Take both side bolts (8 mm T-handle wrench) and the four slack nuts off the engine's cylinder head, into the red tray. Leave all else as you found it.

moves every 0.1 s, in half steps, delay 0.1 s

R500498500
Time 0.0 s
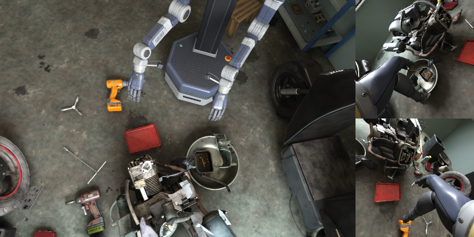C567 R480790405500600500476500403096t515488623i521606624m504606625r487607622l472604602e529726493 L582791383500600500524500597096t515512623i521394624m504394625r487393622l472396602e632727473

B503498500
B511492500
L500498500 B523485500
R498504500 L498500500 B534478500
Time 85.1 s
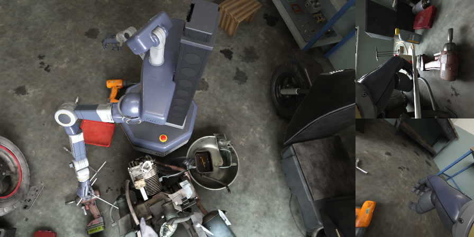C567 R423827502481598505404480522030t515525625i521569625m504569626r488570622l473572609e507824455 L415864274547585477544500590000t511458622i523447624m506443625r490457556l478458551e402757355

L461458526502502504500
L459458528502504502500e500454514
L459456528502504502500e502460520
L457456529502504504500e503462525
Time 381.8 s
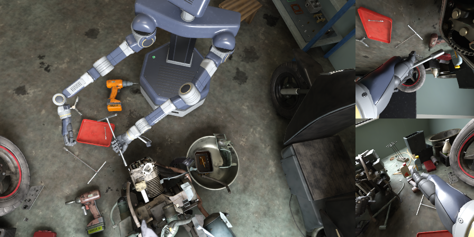C567 R400824345573558463453502412000t564596580i523580605m505584611r487578606l469569591e426792445 L445819322435491424538410479000t554400578i523453556m505455553r488458547l470458544e545762390

hold
R504498502 L506496505 B502500499
R506498505 L507496507 B503500499
R506498505 L507496507502498498500 B504500498
R506496505500498500500 L507496509 B504500498
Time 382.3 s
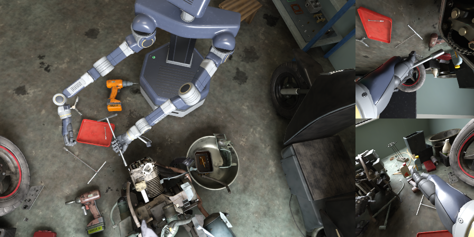C567 R400824345573558463453502412000t564596580i523580605m505584611r487578606l469569591e426793445 L446819322435491424537410479000t554400578i523453556m505455553r488458547l470458544e545760389

R503496506 L505494509 B504500498
R504496504 L505498507
B501500499
hold
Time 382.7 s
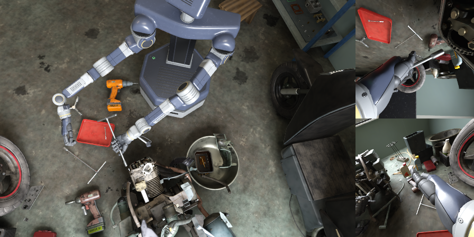C567 R400824345573558463453502412000t564596580i523580605m505584611r487578606l469569591e426793445 L445819321435492424537409479000t554400578i523453556m505455553r488458547l470458544e542756389

R502498500 L502496504
hold
hold
hold
L502496502500498504500
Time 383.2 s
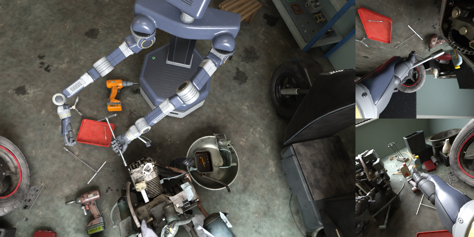C567 R400824345573558463453502412000t564596580i523580605m505584611r487578606l469569591e426793445 L445819322435492424537410479000t554400578i523453556m505455553r488458547l470458544e542755389

L506496503499496510500
L510494503496492514500e507510493
L514494502492490517500
L516496500492488521500
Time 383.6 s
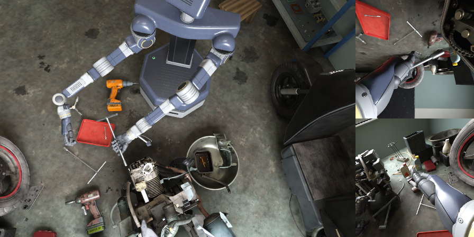C567 R400824345573558463453502412000t564596580i523580605m505584611r487578606l469569591e426793445 L446818322439484422544412483000t554400578i523453556m505455553r488458547l470458544e542755389

L512494499492488521500e519540492
L512494499492488521500
L512494497492490521500e514546500
L510494499492490521500e510548505
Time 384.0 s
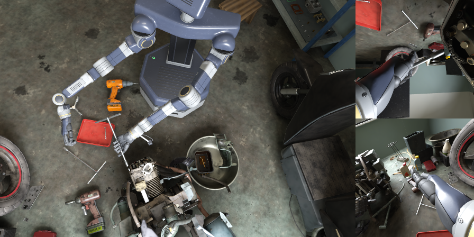C567 R400824345573558463453502412000t564596580i523580605m505584611r487578606l469569591e426793445 L449817321450469419559419494000t554400578i523453556m505455553r488458547l470458544e546763388

L512496497492490521500e505548511
L512496499490490521500e498544516
L512494499492488521500e490542521
L510494499492488521500e481538526
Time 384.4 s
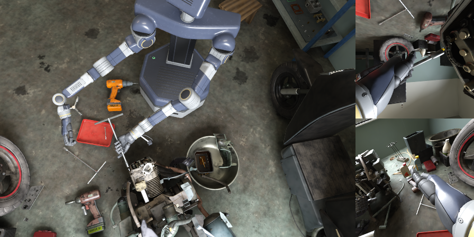C567 R400824345573558463453502412000t564596580i523580605m505584611r487578606l469569591e426793445 L452816320462456419571430506000t554400578i523453556m505455553r488458547l470458544e547772390

L510494499492490521500
L508496501494494517500
L506494499497494512500
L504496500499496506500
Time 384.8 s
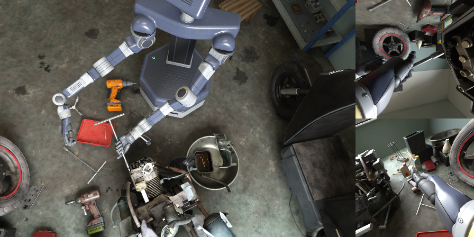C567 R400824345573558463453502412000t564596580i523580605m505584611r487578606l469569591e426793445 L455815320474446419579440515000t554400578i523453556m505455553r488458547l470458544e543780395

hold
hold
L500496500
hold
hold
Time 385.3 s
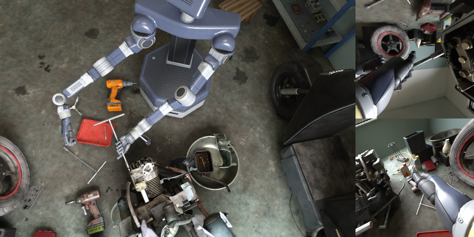C567 R400824345573558463453502412000t564596580i523580605m505584611r487578606l469569591e426793445 L455815320476446419580442516000t554400578i523453556m505455553r488458547l470458544e542781397

hold
hold
L500498498
hold
hold
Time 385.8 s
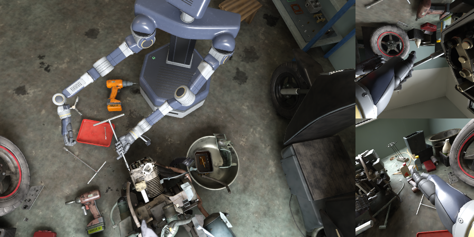C567 R400824345573558463453502412000t564596580i523580605m505584611r487578606l469569591e426793445 L455815320476446420580442516000t554400578i523453556m505455553r488458547l470458544e542781397

hold
hold
R506498503 L506496503 B502500499
R510498505500498500500 L511496505 B505500496
R513498506 L517496508502498502500 B509501494
